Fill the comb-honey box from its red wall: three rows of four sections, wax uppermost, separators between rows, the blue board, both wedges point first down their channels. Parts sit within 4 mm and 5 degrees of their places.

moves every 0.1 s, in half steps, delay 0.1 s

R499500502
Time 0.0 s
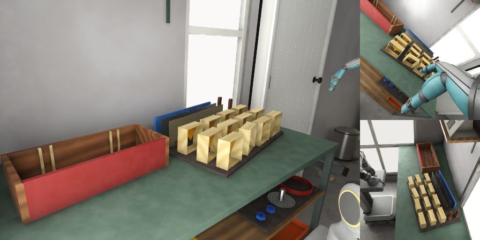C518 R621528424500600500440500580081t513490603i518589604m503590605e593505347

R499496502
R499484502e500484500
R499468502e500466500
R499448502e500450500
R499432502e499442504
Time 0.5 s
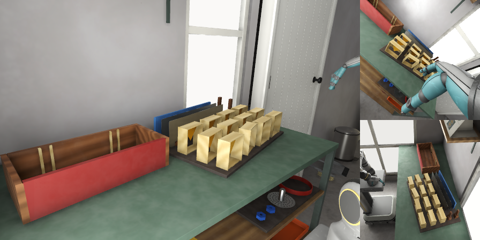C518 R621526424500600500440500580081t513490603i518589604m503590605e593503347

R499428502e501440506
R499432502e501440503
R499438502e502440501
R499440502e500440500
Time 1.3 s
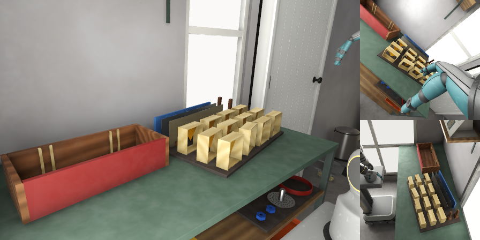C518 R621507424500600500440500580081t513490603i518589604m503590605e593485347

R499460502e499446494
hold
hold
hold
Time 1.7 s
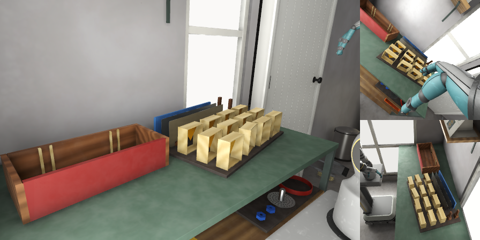C518 R621500424500600500440500580081t513490603i518589604m503590605e593477347

hold
hold
R498500503
R488506514496502499500
R466520540489504495500
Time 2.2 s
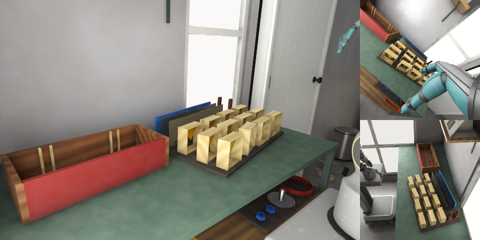C518 R621500424500600500440500580081t513490603i518589604m503590605e593476346

R432540572480508491500
R387562607474512485500
R335584633473514479500
R277602644477514473500
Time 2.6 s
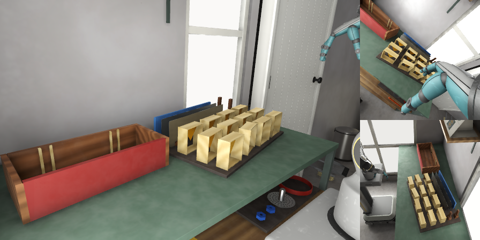C518 R611506434504599490443511582081t513490603i518589604m503590605e592477351

R214618640487512469500
R154630616500508471500
R102638574516502480500
R065640515527492492500
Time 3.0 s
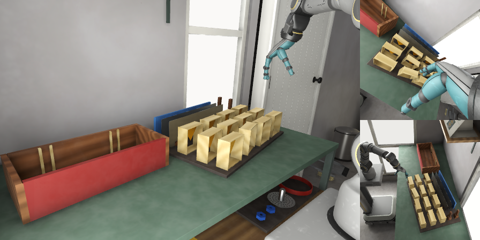C518 R570523454519596481451526583081t513490603i518589604m503590605e584480364

R051638450532484507500
R061630384529476522500
R101618334522472532500e375550481
R160604306514470536500e395546470
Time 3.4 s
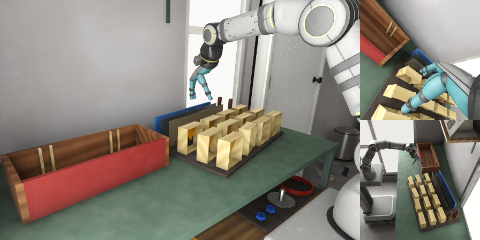C518 R506544449518598496446514583081t513490603i518589604m503590605e564487370

R232584307506472533500e418538468
R310560338500478529500e441528470
R384536390498484521500e464518478
R441518441e482508488
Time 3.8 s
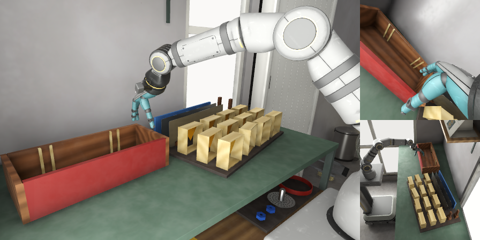C518 R463557421502600501433501574081t513490603i518589604m503590605e549494365

Re493504496
hold
hold
hold
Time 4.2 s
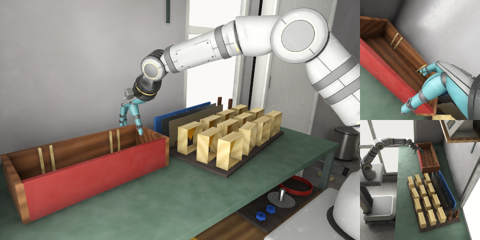C518 R459558417499600501432499573081t513490603i518589604m503590605e548494364

hold
hold
hold
R503498502
hold
hold
R503498502
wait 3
Ri501500500
Rm501500500
Ri502500500m502500500
hold
hold
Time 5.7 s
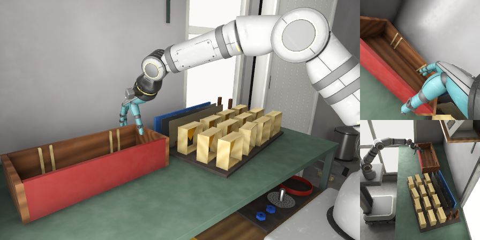C518 R460558418499600501432499573081t513490603i520589604m505590605e548494364

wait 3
R502524501
R500552500
R500580500
R499594502
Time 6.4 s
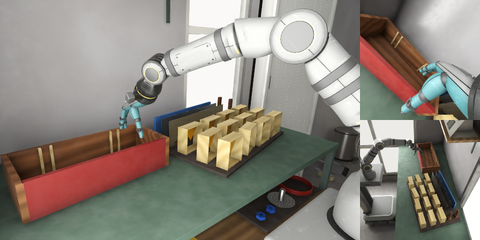C518 R460562418499600501432499573081t513490603i520589604m505590605e547495364

R501594503500502500500
R502584501
R503564495
R507546490500502500500
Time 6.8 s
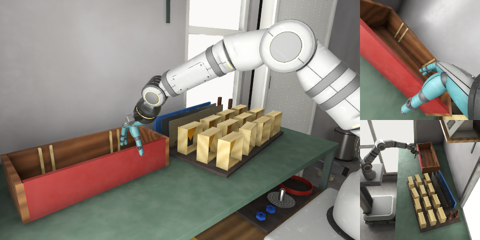C518 R459576417499600501432499573081t513490603i520589604m505590605e544498365

R514528483500504500500
R518514474500506500500
R522504467500506500500
R523502462500506500500
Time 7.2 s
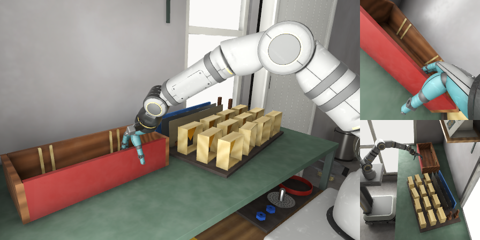C518 R461580415499600501434499575081t513490603i520593603m505591605e542499363

R526500457500506500500
R529500454498506499500i500489505m500493502
R529500450498508499500i500485506m500489502
R528500451i500482508m500486503
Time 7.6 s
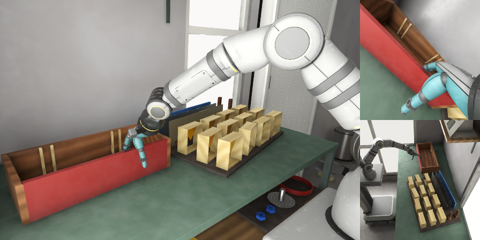C518 R464580411499600501436499577081t513489603i520600599m505599603e543496358

R524502461i500480508m500485503
R516502472499502497500i500481507m501485502
Ri500482506m501486502
Ri499481505m500486501
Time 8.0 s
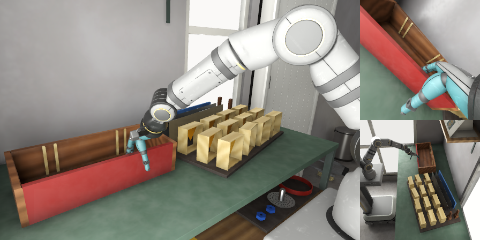C518 R466580407498600501438498579081t513489603i520594602m505593605e545494354

Ri499481505
Ri499481505m500487501
hold
R506502492t500510501i500491503m500496501
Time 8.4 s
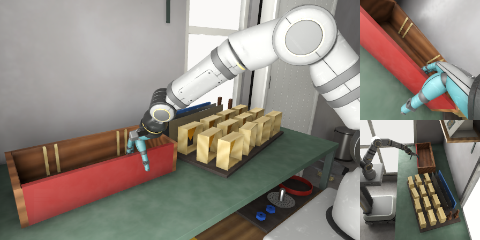C518 R466580406499600501439498579081t513490603i520591604m505590605e545494354

R503498495t500515501i500495502m500498501
R501486498t500510501i500497501
R500466500t500507502i499490504m500490501
R501450503t500518502i499483505m500483501
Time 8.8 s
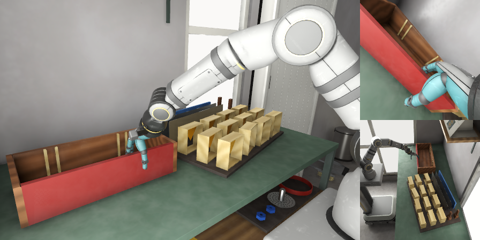C518 R466579406500600501438499579078t513502605i520593603m506592605e545494354

R504440505t501534498i499478505m500477500
R510446514500498500500i499482504
R518460531t502527489i499481499m499476495
R531476555500496500500t499479500i501500498m500499500
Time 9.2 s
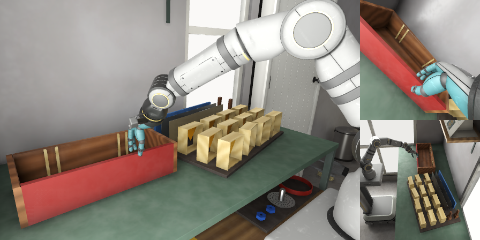C518 R466571407500600501438499579025t514532604i519571608m505569605e547492355

R545488579500494500500t499470502i501507497m500507501
R558494600500492500500i501508498
R569496616500490500500
R573498624500490500500
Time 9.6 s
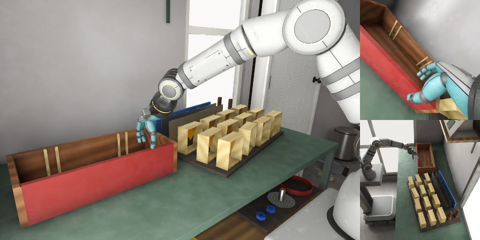C518 R472569418500600501436499577051t513509605i520572605m505572605e551490360

R575498628502490501500
R575498628501490503500
R575498628501490503500
R575498628500490500500
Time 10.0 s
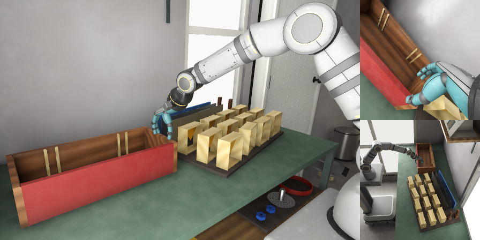C518 R483569437500600501432499573054t513506605i520572605m505572605e557491371

R575498628500490500500
R575498628500490500500
R576500626500490500500
R575498625502492501500
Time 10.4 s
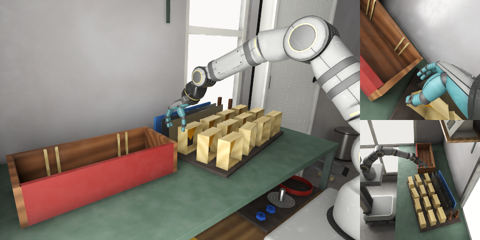C518 R495569458500600501428499569054t513506605i520572605m505572605e565497386

R572498619502492501500
R564498606501492503500
R553500586
R538500562
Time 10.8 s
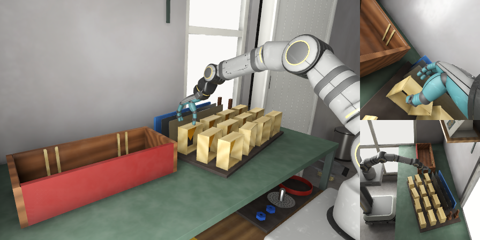C518 R504569474499600501425499566054t513506605i520572605m505572605e569504394

R522500535500498500500
hold
hold
hold
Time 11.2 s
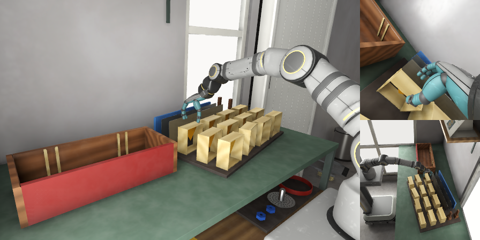C518 R508569479499600501424499565054t513506605i520572605m505572605e570510398

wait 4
R498500499
hold
hold
R497514501
R499528502
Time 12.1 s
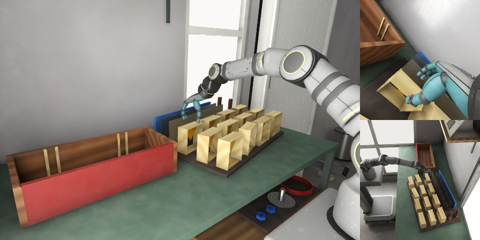C518 R508569479499600501424499565054t513506605i520572605m505572605e570510398

R500538500
R500538500
R500526500
R500516500
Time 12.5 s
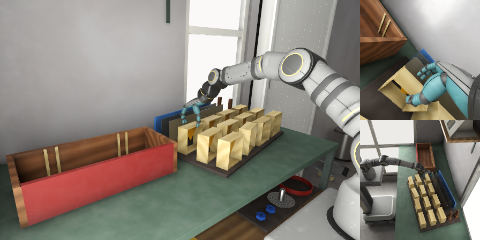C518 R507574480499600501424499565054t513506605i520572605m505572605e570512399

hold
hold
hold
hold
Rt500505500i500494500m500495500
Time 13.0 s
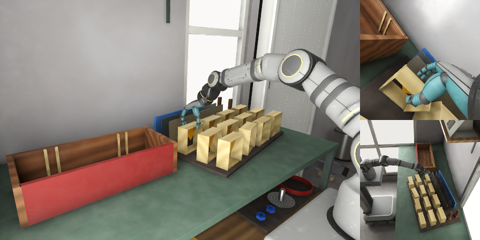C518 R507576480499600501424499565054t513506605i520572605m505572605e570512399

hold
Rt500505500i500495500m500495500
Rt500504500i500495500m500495500
Rt500504500m500495500
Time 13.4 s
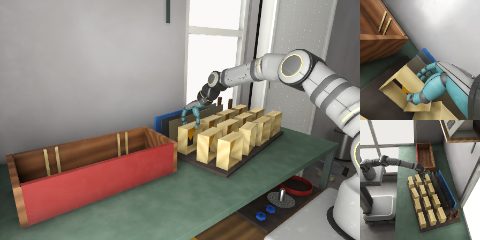C518 R507576480499600501424499565044t513511605i520566605m505567605e570512399

Rt500504500
Rt500502500i500499500m500499500
Rt500506499i500498500m500498499
hold
Rt500507499i500496500m500496499
R500484500i500495499
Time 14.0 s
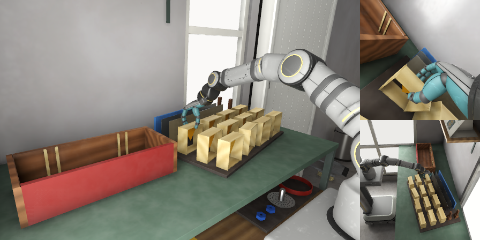C518 R507576480499600501424499565039t513513604i520564605m505565605e570512399

R500458500
R500424500
R501390498
R496374492
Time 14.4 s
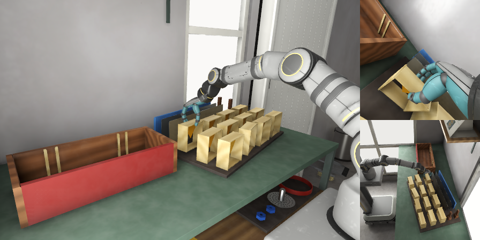C518 R507570480499600501424499565038t513513604i520563605m505564605e569510398

R487372479
R472390459500502500500
R454412435500504500500
R437442414500506500500
